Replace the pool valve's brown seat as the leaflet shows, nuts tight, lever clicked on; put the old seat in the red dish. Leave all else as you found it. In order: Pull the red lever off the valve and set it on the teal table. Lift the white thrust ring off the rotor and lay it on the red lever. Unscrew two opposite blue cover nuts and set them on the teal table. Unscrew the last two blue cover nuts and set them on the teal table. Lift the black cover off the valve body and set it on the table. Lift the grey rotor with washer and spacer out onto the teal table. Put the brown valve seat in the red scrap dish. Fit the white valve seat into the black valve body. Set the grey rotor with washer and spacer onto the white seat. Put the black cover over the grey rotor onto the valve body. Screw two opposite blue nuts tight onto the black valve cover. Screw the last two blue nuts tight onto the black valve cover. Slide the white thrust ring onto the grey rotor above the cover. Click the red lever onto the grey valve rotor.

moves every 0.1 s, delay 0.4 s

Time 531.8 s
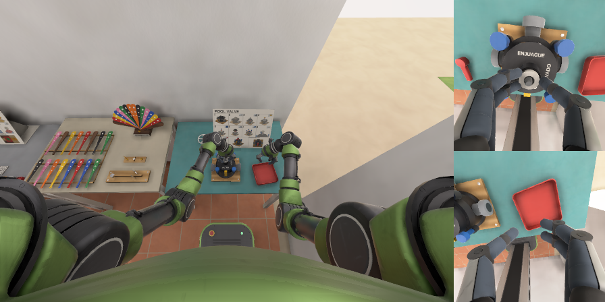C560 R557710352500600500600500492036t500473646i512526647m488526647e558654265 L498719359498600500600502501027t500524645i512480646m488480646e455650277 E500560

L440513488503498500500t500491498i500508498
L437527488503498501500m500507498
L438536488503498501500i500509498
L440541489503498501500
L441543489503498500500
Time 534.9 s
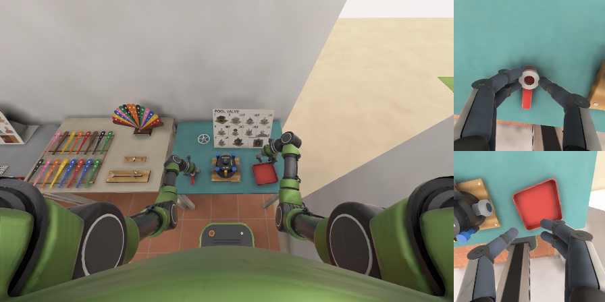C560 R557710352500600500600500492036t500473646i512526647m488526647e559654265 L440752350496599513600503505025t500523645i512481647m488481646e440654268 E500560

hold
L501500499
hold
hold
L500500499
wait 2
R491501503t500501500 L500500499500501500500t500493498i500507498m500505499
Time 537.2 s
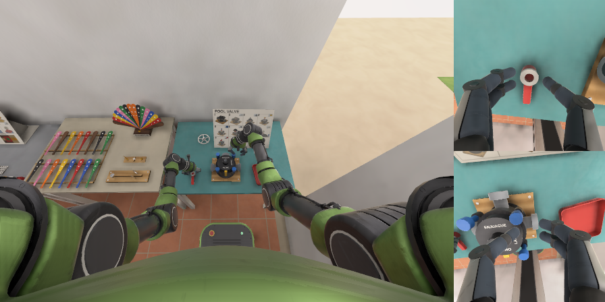C560 R515717370504600499600496499032t500475646i512524647m488524647e547646286 L441747350496599512600503504043t500531646i512470647m488471647e440654265 E500560

L557454495495501500500
L559459495495501500500
L562469495494501500500
L563480495495501500500
L553496496496501500500
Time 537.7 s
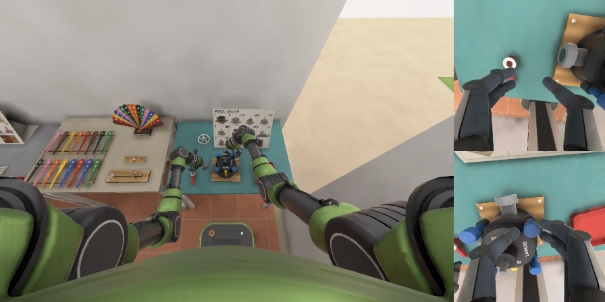C560 R510725372505600500600495500032t500475646i512524647m488524647e544643291 L457729349496600508600504503044t500531646i512470647m488470646e444656259 E500560

L539510496497500499500
L522520497498500499500
L511523498
L503518499
L501510499
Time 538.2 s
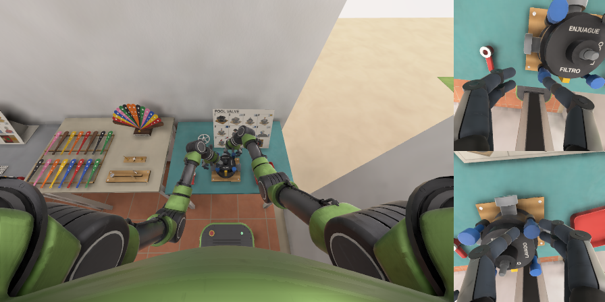C560 R510726372504600500600496500032t500475646i512524647m488524647e544643291 L480718347495600502600505501044t500531646i512470647m488470646e448655261 E500560

hold
hold
hold
R501499499t500505500i500496500m500496500 L499499499t500495500i500505500m500504500
R502498500500499500500i500495500m500495500 Lm500505500
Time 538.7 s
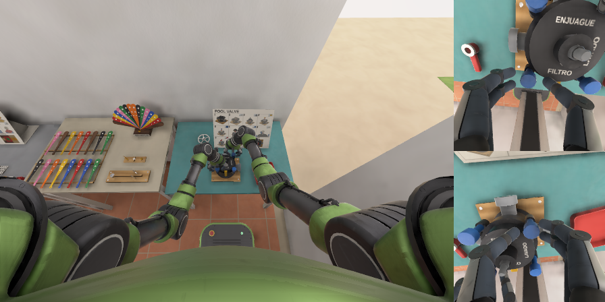C560 R510726372504600500600496500032t500475646i512524647m488524647e544643291 L485725346496600500600504501044t500531646i512470647m488470646e449655263 E500560

Rt500506500 L498499499500501501500t500494500i500505500
Rt500506500i500495500m500495500 Lt500494500i500505500m500505500
Rt500506500i500495500m500495500 Lt500494500i500505500m500505500
Rt500500499i500495500m500499500 Lt500494500i500505500
Rt500508497i500495498m500495498 Lt500494500i500505500m500504500
Rt500522490i500485494m500484494 Lt500500499i500505500m500504501
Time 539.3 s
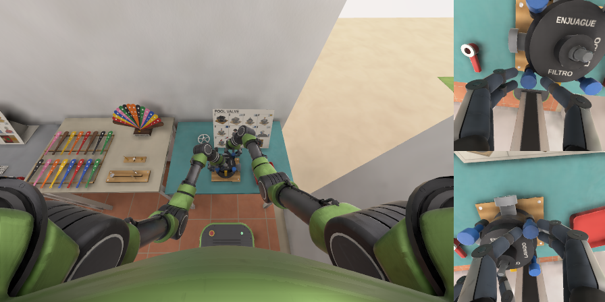C560 R510725372504600500600496501023t500480646i512520647m488520647e544643292 L485726347496600500600504501035t500526646i512474647m488474646e449655263 E500560

Rt500533482i500477489m500476489 Lt500501499i500506500m500504500
Rt500528485i500481491m500480491 Li500506500m500505500
Rt500530483i500479490m500477490 Li500506500m500506500
Rt500532481i500476488m500474488 Li500506500
Ri500476489 Lt500494498i500505498m500505498
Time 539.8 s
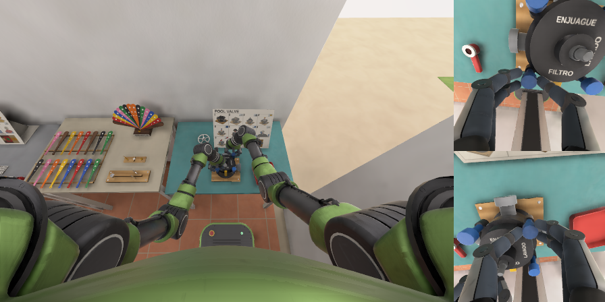C560 R510725372504600500600496501018t500482646i512516646m488517646e544643292 L485726347495600500600505500023t500520646i512481647m488480647e449655264 E500560

R501498499500496500500 L501499499500496500500t500480492i500514493m500514493
R501498499500476500500t500533480i500475488m500473487 L501499499500476500500t500468484i500523488m500524488
R501498498500454500500 L501499499500453500500t500466481i500526486m500526486
R501498498500436500500 L500498499501436500500m500527487
R502498498500430501500 L500498499501430500500t500468482m500527486
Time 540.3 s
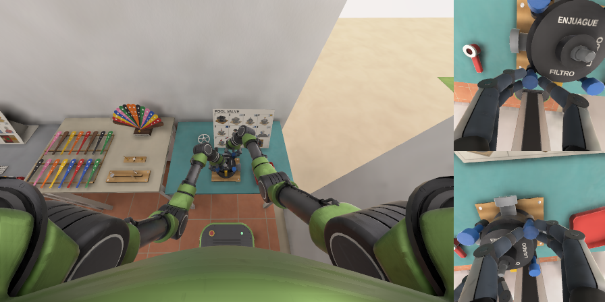C560 R510726372505600500600495501016t500484645i512516646m488517646e544643292 L485726346495600500600505500019t500522645i512487647m488485647e449655263 E500560

R502498498500444501500 L501498500502445499500
R502498499499465501500 L501498500502465499500
hold
hold
hold
